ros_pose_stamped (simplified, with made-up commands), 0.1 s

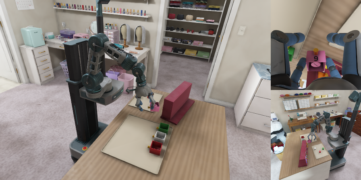R 472 -97 107, 22 10 -97, 30 94 17, 79, tips 0 -48 157, 48 0 157, 0 49 157, -49 0 157. Base. Camera 765 -961 744, -35 79 -50, 90 43 5
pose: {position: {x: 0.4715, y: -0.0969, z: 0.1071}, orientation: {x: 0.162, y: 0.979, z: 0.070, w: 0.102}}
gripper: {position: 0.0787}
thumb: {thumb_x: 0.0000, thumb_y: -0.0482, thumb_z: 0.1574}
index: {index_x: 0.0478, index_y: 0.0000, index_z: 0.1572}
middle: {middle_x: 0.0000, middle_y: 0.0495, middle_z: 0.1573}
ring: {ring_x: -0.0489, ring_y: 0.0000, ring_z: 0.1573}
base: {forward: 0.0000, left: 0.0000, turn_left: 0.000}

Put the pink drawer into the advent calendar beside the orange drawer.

pose: {position: {x: 0.4623, y: -0.0397, z: 0.1160}, orientation: {x: 0.259, y: 0.958, z: 0.060, w: 0.109}}
gripper: {position: 0.0634}
thumb: {thumb_x: 0.0000, thumb_y: -0.0484, thumb_z: 0.1575}
index: {index_x: 0.0482, index_y: 0.0000, index_z: 0.1572}
middle: {middle_x: 0.0000, middle_y: 0.0362, middle_z: 0.1551}
ring: {ring_x: -0.0363, ring_y: 0.0000, ring_z: 0.1545}
